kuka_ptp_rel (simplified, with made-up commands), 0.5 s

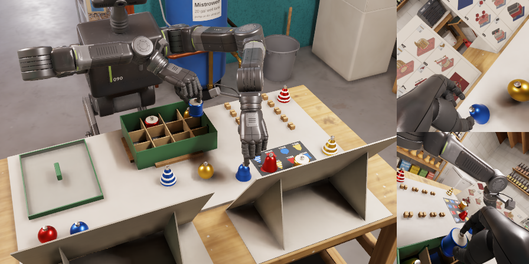R joints 132 18 -94 112 -112 52 -111, 457 125 1017, 24 24 -94, 67 66 33, 16, tips 15 25 124, 15 67 126, 7 45 62, -10 43 55, -22 42 50. L joints 121 32 -102 64 97 -57 13, 711 188 962, 4 -2 -100, -94 34 -4, 23, tips 15 -21 125, 15 -73 125, 6 -44 74, -10 -41 66, -21 -39 60. Torso joints 158. Base. Camera 1575 -297 1852, -72 28 -63, 37 93 -1

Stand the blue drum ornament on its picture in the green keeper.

R: PTP_REL {A1 -1.75, A2 0.24, A3 -0.85, A4 0.72, A5 -1.79, A6 -0.63, A7 0.80}
R: GRIP(0.3)
L: PTP_REL {A1 -0.04, A2 -0.13, A3 0.02, A4 -0.06, A5 -0.05, A6 0.00, A7 0.09}
